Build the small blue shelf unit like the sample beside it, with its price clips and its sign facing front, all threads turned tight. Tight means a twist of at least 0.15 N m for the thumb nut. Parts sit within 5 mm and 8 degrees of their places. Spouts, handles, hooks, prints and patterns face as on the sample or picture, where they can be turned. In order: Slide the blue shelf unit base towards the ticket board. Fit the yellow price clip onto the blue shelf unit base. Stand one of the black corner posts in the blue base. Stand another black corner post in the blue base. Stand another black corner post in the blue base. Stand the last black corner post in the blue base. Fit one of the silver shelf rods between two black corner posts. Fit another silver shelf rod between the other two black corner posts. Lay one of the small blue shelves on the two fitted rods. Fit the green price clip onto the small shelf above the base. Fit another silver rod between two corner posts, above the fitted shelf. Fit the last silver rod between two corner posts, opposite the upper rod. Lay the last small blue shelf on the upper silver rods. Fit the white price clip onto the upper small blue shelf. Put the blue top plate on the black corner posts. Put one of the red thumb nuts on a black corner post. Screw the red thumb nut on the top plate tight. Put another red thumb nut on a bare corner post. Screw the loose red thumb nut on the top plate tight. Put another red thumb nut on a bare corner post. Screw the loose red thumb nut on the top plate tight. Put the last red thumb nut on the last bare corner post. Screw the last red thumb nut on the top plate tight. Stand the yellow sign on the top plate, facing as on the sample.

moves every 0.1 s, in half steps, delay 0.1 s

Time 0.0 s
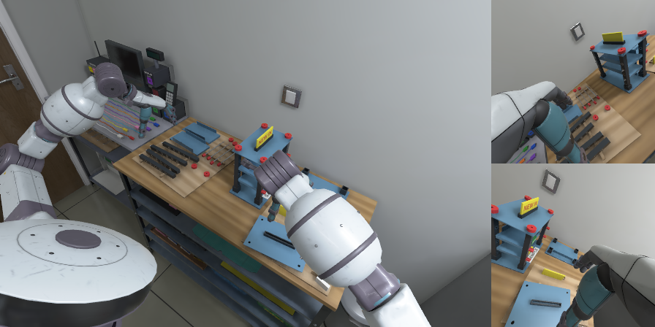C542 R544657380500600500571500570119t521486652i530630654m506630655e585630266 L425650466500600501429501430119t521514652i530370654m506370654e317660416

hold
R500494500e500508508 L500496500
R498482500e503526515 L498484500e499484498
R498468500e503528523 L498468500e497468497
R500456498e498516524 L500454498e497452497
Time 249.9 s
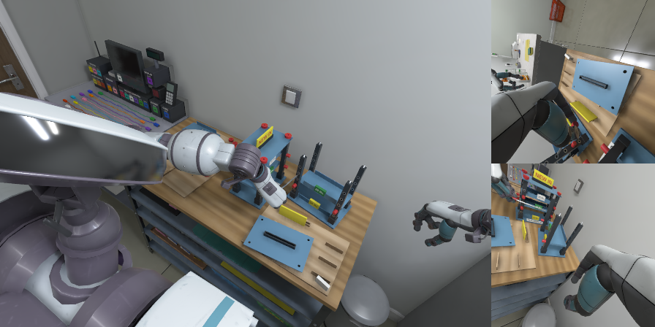C542 R654672366499600501479499598016t522532653i523584655m509554592e614598242 L540680410523573564429468563000t522456653i525427654m509444579e407645431

L509500514
L512500517
L511500515
L508500508502500499500
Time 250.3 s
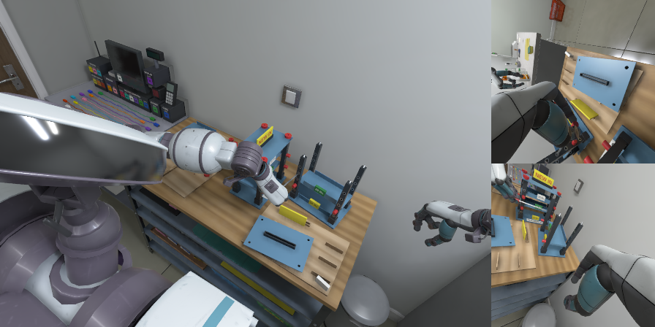C542 R654672366499600501479499598016t522532653i523584655m509554592e614598242 L541680413523573564429468563000t522456653i525427654m509444579e408644431

hold
hold
hold
hold
hold
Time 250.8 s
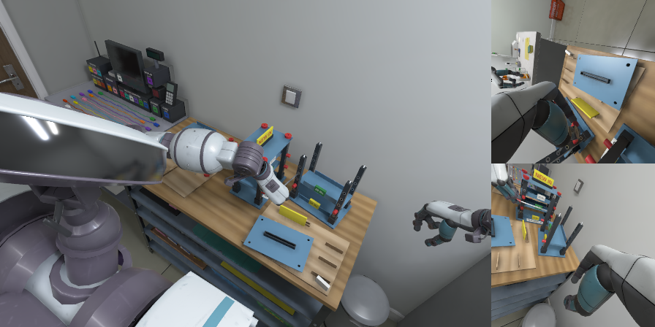C542 R654672366499600501479499598016t522532653i523584655m509554592e614598242 L542680414523573565429467562000t522456653i525427654m509444579e408644431

hold
L517500516
L533500533
L541500543
L539500542
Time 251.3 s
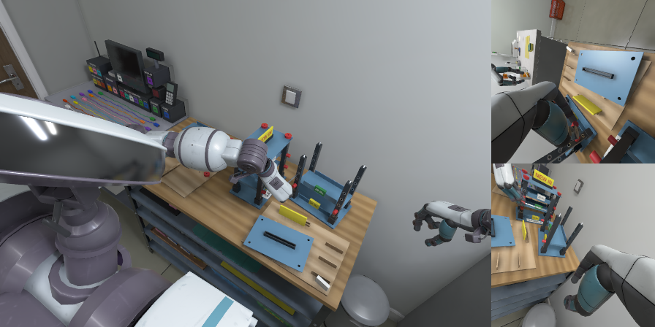C542 R654672366499600501479499598016t522532653i523584655m509554592e614598242 L547680418523573565429467562000t522456653i525427654m509444579e411644431

L539500542
L540498540e531488501
L538498540e529488501
L535500535t505482494i503518493e527492498
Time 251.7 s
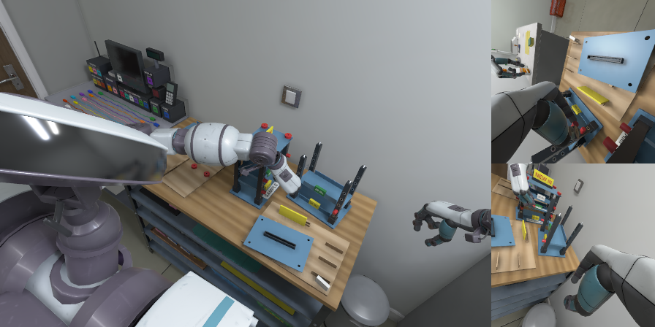C542 R654672366499600501479499598016t522532653i523584655m509554592e614598242 L555680428523573565429467562000t522456653i525427654m509444579e417642431

L521502524
hold
L500498500
hold
